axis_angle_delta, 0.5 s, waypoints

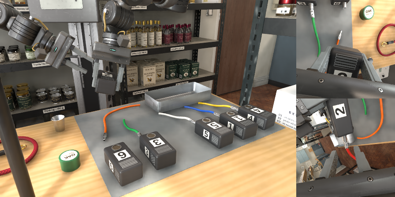R 482 251 206, -27 77 -58, 19 -55 -82, 36. L 574 348 167, 31 -16 -94, 32 -91 26, 60. Camera 1172 570 384, -91 -14 -39, -15 99 -2

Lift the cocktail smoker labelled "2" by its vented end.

right position: -0.1 0.0 0.1; rotation: -0.51 -0.85 -0.14 0.5
left position: 0.0 -0.2 0.2; rotation: -0.59 0.80 0.12 0.2; gripper: 5.0
